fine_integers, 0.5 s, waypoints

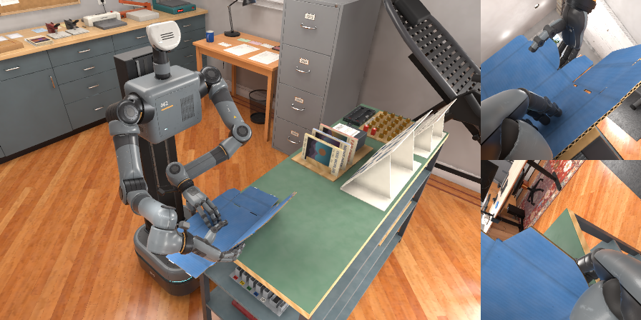R 666 -253 971, 2 100 -8, 82 -6 -57, 69, tips 17 4 124, 27 89 125, 6 90 125, -17 91 121. L 464 -194 844, 50 -5 -86, -86 8 -50, 96, tips 17 13 122, 29 -109 122, 6 -112 123, -18 -108 121. Base. Camera 1149 -772 1786, -53 61 -59, 75 67 1
66629,-25312,97137,-15186,-7805,-7409,6907,1702,398,12394,2742,8919,12519,560,8992,12458,-1653,9084,12100,46421,-19368,84417,-18401,20215,-5474,9600,1686,1287,12185,2936,-10877,12225,560,-11187,12324,-1806,-10766,12062,0,0,0

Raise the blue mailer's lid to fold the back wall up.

60133,-25167,98825,-14175,-8678,-8323,6746,1710,409,12397,2718,8857,12498,560,8863,12460,-1583,8714,12071,46720,-19439,82557,-17727,19555,-6520,8866,1686,1263,12196,2819,-9719,12602,560,-9344,12673,-1818,-10400,12155,-11,0,-4
